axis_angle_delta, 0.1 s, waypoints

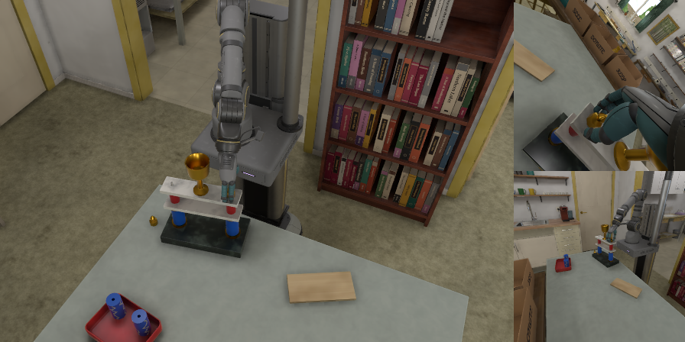R 386 162 1009, 0 0 -100, 96 28 1, 31, tips 13 18 104, 18 61 106, 3 61 106. Base. Camera 1100 560 1954, -63 -28 -73, -41 91 0

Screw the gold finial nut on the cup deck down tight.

position: 0.1 0.0 -0.1; rotation: -0.20 0.16 -0.97 0.8; gripper: 2.1; thumb: 0.0 0.5 0.0; index: 0.0 -0.5 0.0; middle: 0.0 -0.6 0.0
base: 0.1 0.0 0.0
